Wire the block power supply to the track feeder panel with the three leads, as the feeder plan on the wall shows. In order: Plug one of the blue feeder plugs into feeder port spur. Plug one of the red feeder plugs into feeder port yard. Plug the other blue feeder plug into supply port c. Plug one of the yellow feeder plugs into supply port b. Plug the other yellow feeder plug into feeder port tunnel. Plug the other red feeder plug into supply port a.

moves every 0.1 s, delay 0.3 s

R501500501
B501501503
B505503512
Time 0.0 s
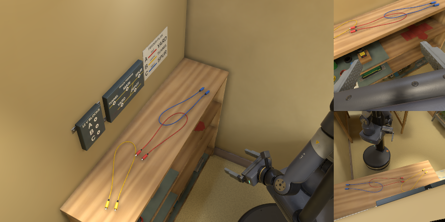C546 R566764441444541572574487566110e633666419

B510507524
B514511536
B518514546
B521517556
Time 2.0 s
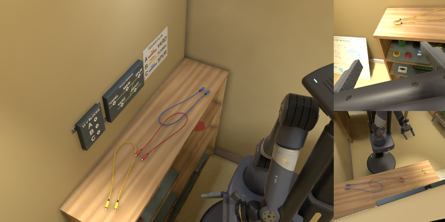C546 R527764384410541517512486598110e592665413

hold
R498500509496505500460
R496501518493511500460
R495502526489517500460
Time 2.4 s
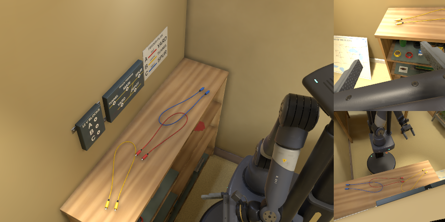C546 R527764384410541516512487598110e591665413

R494503532486521500460
R493503536485523501460
R494503537485524502460
R495503536485524503460
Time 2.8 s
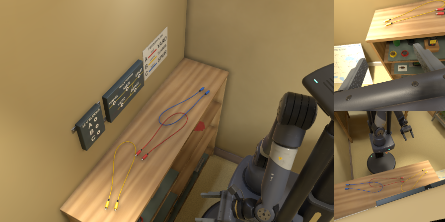C546 R525765392414544528531499595082e590665414

R495503536486524504500
R495502537486524505500
R496502537486524505500
R497503537487524506500
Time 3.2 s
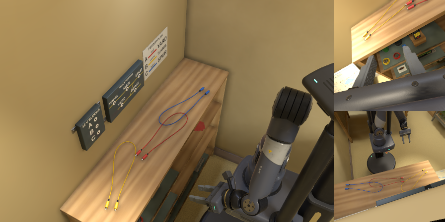C546 R523766408426549546561521576046e588665418

R497503536488524506500
R498503536488524507500
R498503537488524508500
R499503537488524508500
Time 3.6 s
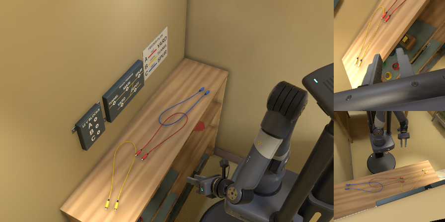C546 R521768424441554559581540543029e585664422

R499502536489524508500
R500502537490524509500
R500502537491524510500
R500503537491525510500
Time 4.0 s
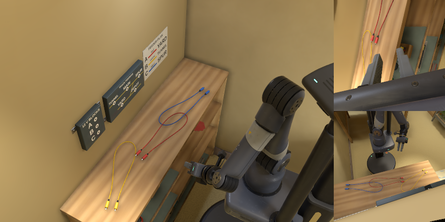C546 R520769441458560567584555504029e584663427

R501503536491525510500
R501502536492524511500
R502502537492524511500
R502503537493524511500
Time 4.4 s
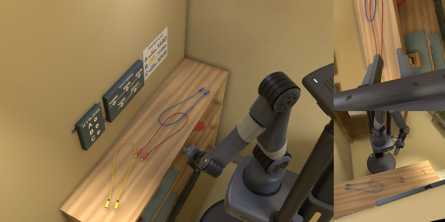C546 R520771457475566571569564465029e581663431

R502502536494524511500
R503502537494525511500
R504502538494525512500
R504503537495525512500
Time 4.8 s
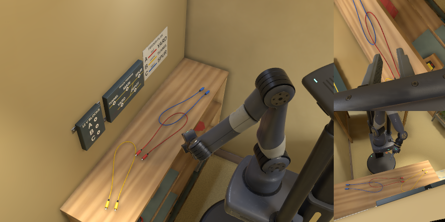C546 R521772473489571570539568438029e579664436

R504503537496525511500
R505504537497525511500
R506504537497525512500
R507505538497525512500
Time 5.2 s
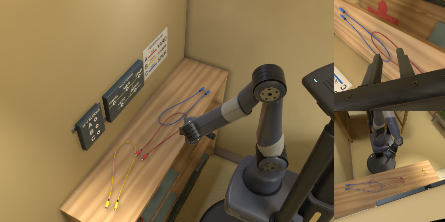C546 R523773490502576565499565424029e576664441

R508505538498525512500
R509506538498525512500
R509506539499525512500
R510507540499525511500
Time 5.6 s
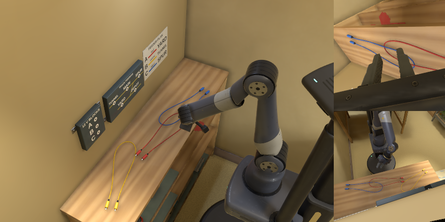C546 R526775507512580558460558429029e572666449

R511508539499525511500
R512508539500525512500
R512508539501525511500
R513509539501525511500
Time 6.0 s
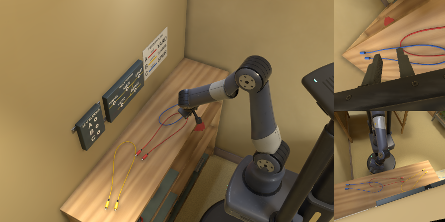C546 R531778524519584550426546450029e569669458

R514511539501526511500
R515511539502526511500
R516511539502525511500
R517511540502525511500
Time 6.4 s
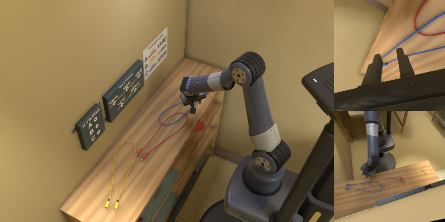C546 R537783541522588543406531484029e567673470

R518512539502525510500
R518513538503525510500
R518512536503523510500
R515509528503518508500
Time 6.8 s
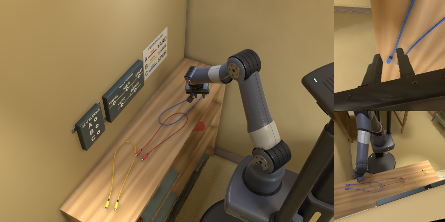C546 R544788559522590537404515522029e567680482

R510507519502513505500
R505503509
R502500503
R501499499501500500500
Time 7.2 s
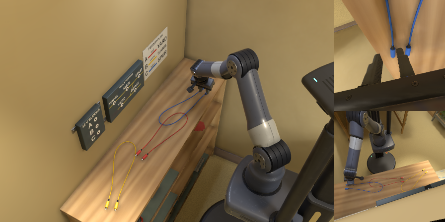C546 R551793573521592533414501552029e569686494

hold
R500499499
hold
hold
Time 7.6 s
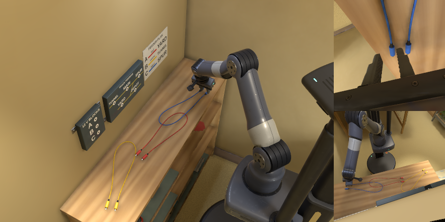C546 R552794574522592533416500555029e569688495

hold
R500499499
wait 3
R503502505
R506506510
R507511511
R506514510
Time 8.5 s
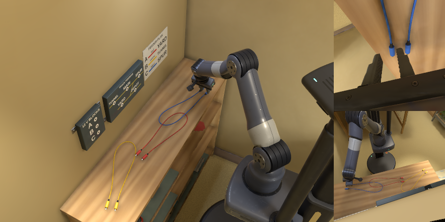C546 R552793574522592533416500555029e569688495

R504514507
R503509504
R502504501
R501501500
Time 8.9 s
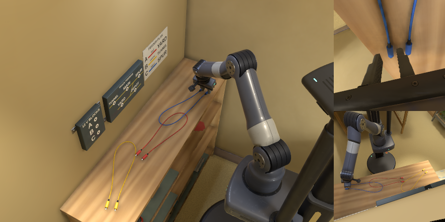C546 R555799579522592533416500555029e569692500

hold
hold
hold
R501501500
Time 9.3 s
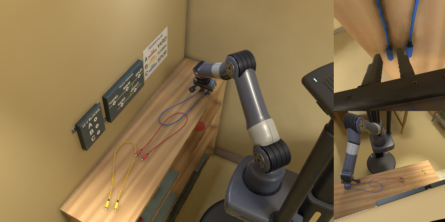C546 R555801580522592533416500555029e569693501

R501503500
R501504500
R501503500
R501502500
R501502500
R501502500
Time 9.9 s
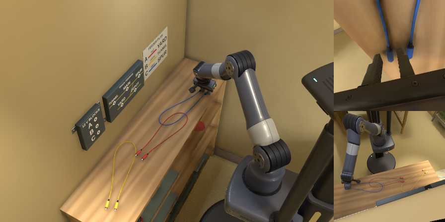C546 R555802580522592533416500555029e569694502

R501502500
R500502500
R500502500
R501501500
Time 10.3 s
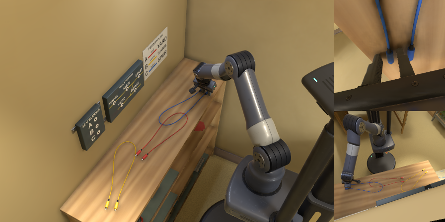C546 R556803580522592533416500555029e569695502

R501502500
R500499500
hold
hold
R501500499
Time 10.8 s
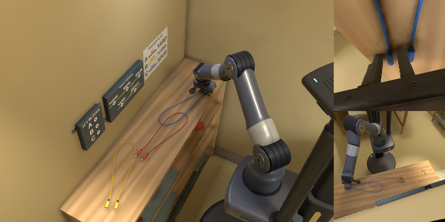C546 R556804581522592533416500555029e569696503

hold
hold
R502499500
R502499501499500500471
R502499501
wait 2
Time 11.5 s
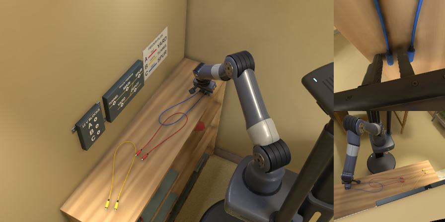C546 R556804581522592533416500555029e569695503

hold
hold
hold
hold
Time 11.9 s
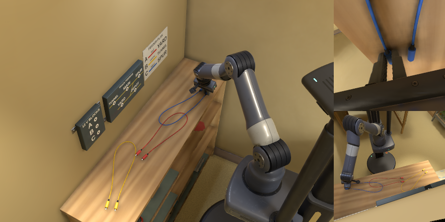C546 R556804581522592532416501555012e569696503

R498493498501499501500
R496487496501497501500
R489481492500493500500
R481478488499488500500
R473473485500484500500
R469470482500482500500
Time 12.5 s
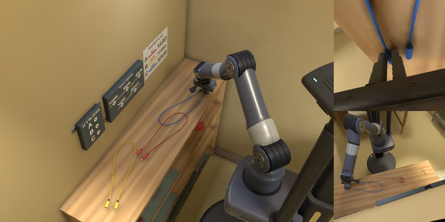C546 R555801581520592534415499553012e570694501

R469470481500481500500
R471472481500481500500
R474475482500481501500
R474475482500480501500
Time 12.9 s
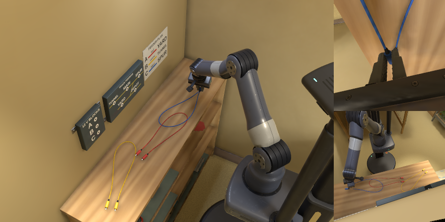C546 R544790575513592537405500533012e568686493

R476477482500481500500
R476478482500481500500
R477480482500481501500
R477480481499481501500
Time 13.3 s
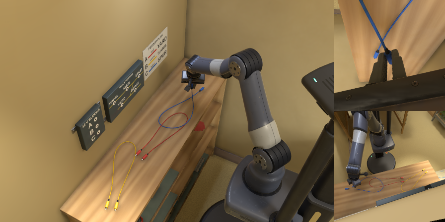C546 R532779567501592539400500503012e569679484

R476480481499481500500
R476480480500481500500
R474479479500481501500
R472478478500481501500
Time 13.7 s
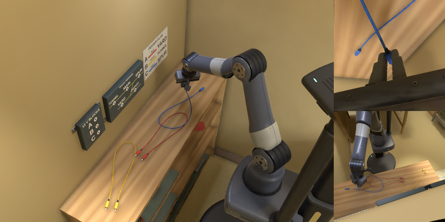C546 R521770559489592538403500474012e570675477

R470477478500481500500
R468476477500481500500
R466475476500481501500
R463473475500481501500
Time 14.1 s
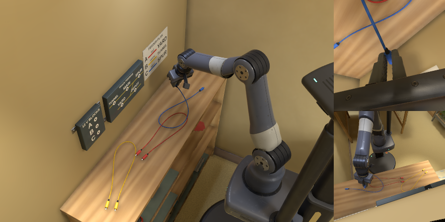C546 R509761550479592533415500447012e570673471

R462473476499481500500
R463475479499482500500
R473482486500486501500
R484490493500491501500
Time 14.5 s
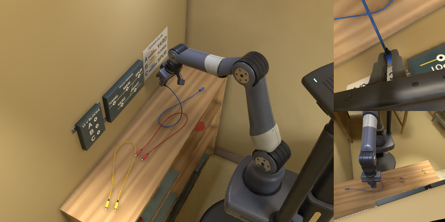C546 R493750540470592526434500425012e568672468

R493495497
R499499499500499500500
R501500500
hold
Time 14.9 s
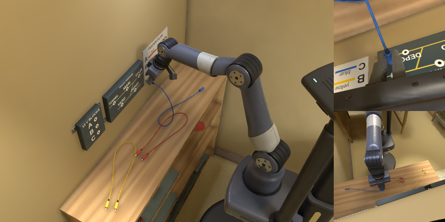C546 R481742533466592519451500413012e564674468

hold
R501499502
R501498504
R500498505
R499497505
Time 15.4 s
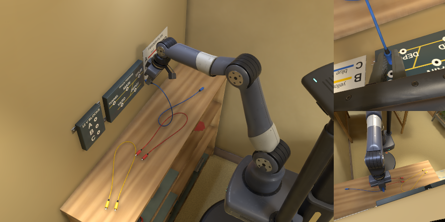C546 R480742533465592519452500412012e563674468

R498498505
R498498504
R497499504
R497499504
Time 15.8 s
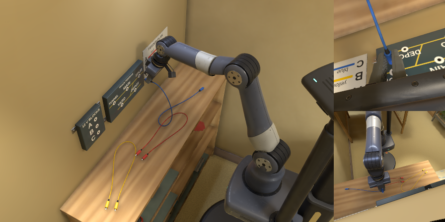C546 R479741535466592519452500412012e562675469

R497499503
R496498502
R496499502
R496500503
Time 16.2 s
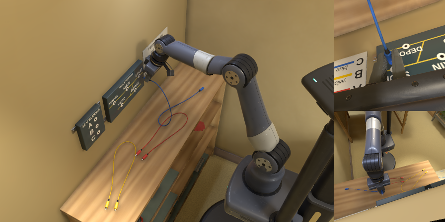C546 R478741537466592519452500412012e561676471

R496500503
R496499502
R496498502
R497499502
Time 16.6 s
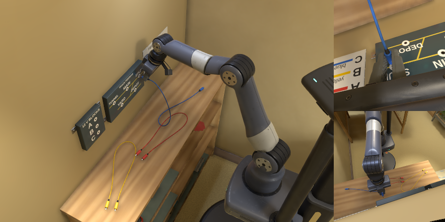C546 R476741539466592519452500412012e559678472

R496499502
R495499502500499501500
R494499502
R493499503
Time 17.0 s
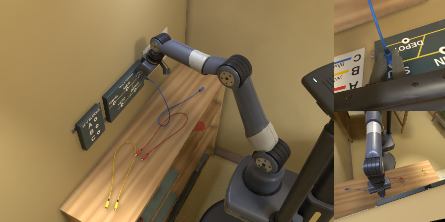C546 R474741540466592519452500412012e557679474

R492499504
R491499504
R493499502
hold
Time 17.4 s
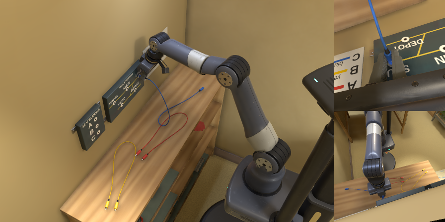C546 R473741540467593518452500412012e556681475

hold
R498499500
R502499498
R503499497
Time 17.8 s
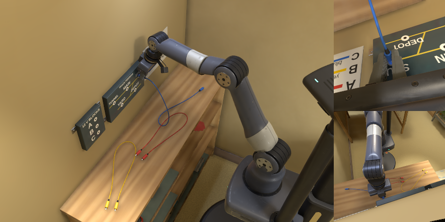C546 R472741541467593518452500412012e555682476

hold
hold
R501499498500500500516
R500499499
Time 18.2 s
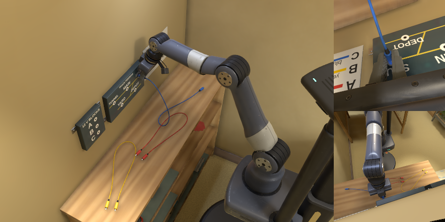C546 R472741541465592519452500412012e556680474

hold
hold
hold
hold
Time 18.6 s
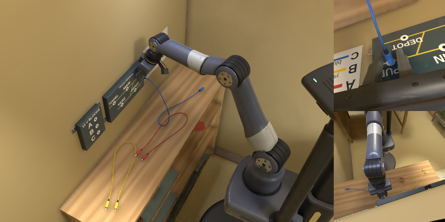C546 R472741540465592519452500412028e556680474

hold
hold
hold
R502499500
R503499500
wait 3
R504490498500499500500
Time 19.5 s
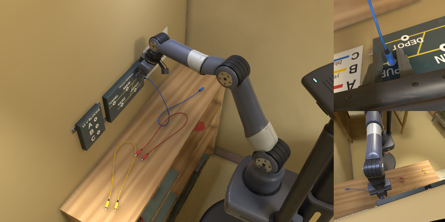C546 R473741541465592519452500412028e556680474

R509483494500497500500
R517484483500493500500
R522490472500488500500
R523499463500484500500
R522509459500482500500
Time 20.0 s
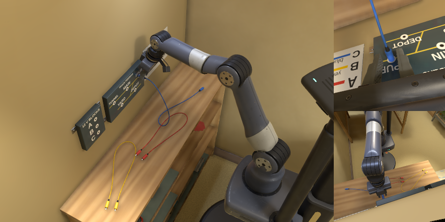C546 R474737539465592518454500411028e558679473

R516518459499482500500
R511524462499482500500
R505529465500482500500
R500531467500483500500
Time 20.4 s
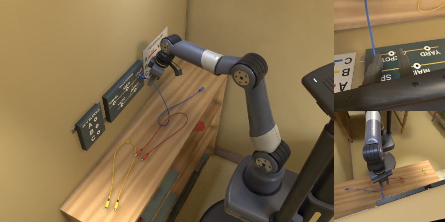C546 R483737524462592510475500403028e569671464

R495534470499483500500
R492537473500482500500
R489539476500482500500
R487539478500483500500
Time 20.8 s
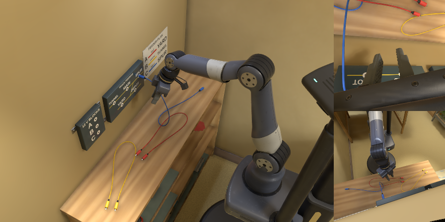C546 R485750509461592499502500400028e571669460

R486539479500483500500
R486540480500482500500
R487539481500482500500
R488538482500483500500
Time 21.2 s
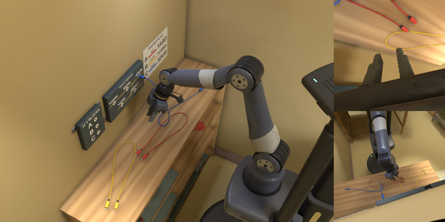C546 R480767498463592489529500404028e563673463

R490536483500483500500
R493533484500484500500
R496524488500488501500
R499516493500492501500
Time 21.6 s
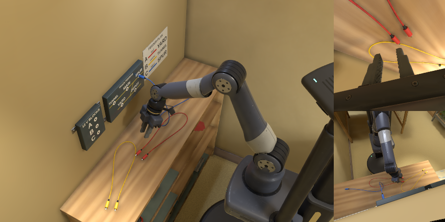C546 R473785489468592479554500416028e550681467

R500507496
hold
R501499500
hold
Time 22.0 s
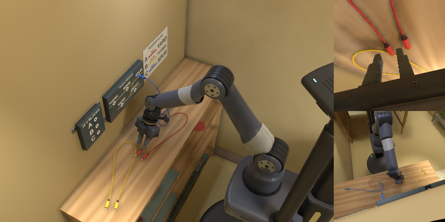C546 R470796484472592473569500428028e543687469

R501500500500500500503
R500501499500503500500
R499503498500506500500
R498504498500508500500
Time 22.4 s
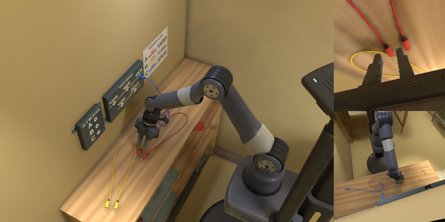C546 R470797484472592473569500428028e542688469

R498504498500509500500
R499504499500510500500
R499504499500509500500
R498507498500505500500
